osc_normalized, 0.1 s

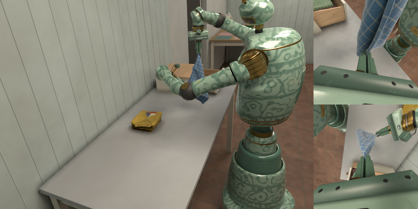R 400 -64 1207, 4 -5 -100, 86 51 1, 3. L 462 -12 989, -52 -59 -62, -74 67 -2, 2. Base. Camera -22 1318 1558, 43 -79 -43, -90 -43 -9

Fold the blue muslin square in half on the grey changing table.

[-0.030, -0.018, -0.005, -0.001, 0.006, -0.055, 0.91, -0.013, 0.034, 0.030, 0.034, -0.039, 0.049, 0.93, 0.000, 0.000, 0.000]
